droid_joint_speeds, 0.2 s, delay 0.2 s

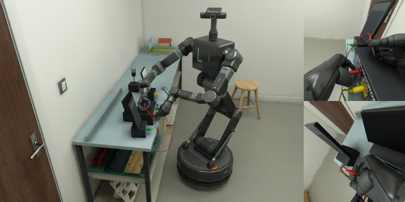R joints 48 29 -56 76 72 -42 80, 579 -43 120, -2 92 -39, 81 -21 -54, 0, tips 17 35 105, 19 56 107, 7 46 62, -10 43 55, -21 41 48. L joints 44 8 -83 85 -10 -84 148, 503 -46 42, 54 -42 -73, -62 -78 0, 0, tips 10 -42 122, 15 -61 126, 7 -45 63, -10 -43 56, -22 -42 51. Torso joints 364. Base. Camera 1469 1347 1078, -49 -73 -47, -82 58 -5

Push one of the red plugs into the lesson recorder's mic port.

[0.07, 0.05, 0.00, 0.07, -0.07, -0.07, 0.08, 1.00, 0.000, 0.000, 0.000, 0.000, 0.000, 0.000, 0.000, 0.000, 0.000, 0.000, 0.000, 0.000, 0.000, 0.000, 0.000, 0.04, 0.06, -0.10, 0.07, 0.03, -0.01, 0.06, 1.00, -0.010, 0.036, 0.040, -0.012, -0.031, 0.042, 0.000, 0.000, 0.010, 0.001, 0.000, 0.006, 0.006, 0.004, 0.003, -0.001, 0.000, 0.000, 0.00]
